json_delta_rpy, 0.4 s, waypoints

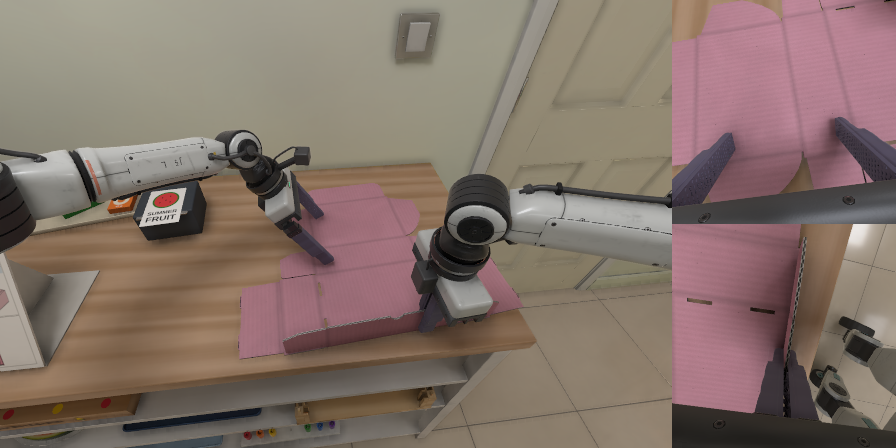R 409 -119 27, 0 1 -100, -96 -28 0, 3. L 598 86 24, 14 -48 -86, -96 -28 0, 128. Base. Head 6 45. Camera 151 8 505, 71 7 -70, 10 -99 0

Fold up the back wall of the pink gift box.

{"right": {"position": {"x": 0.3, "y": -0.9, "z": 2.0}, "rotation": {"roll": -0.6, "pitch": 0.9, "yaw": 0.0}, "grip": 0.00}, "left": {"position": {"x": 0.9, "y": -0.3, "z": -11.4}, "rotation": {"roll": 0.1, "pitch": -0.1, "yaw": 0.1}}}
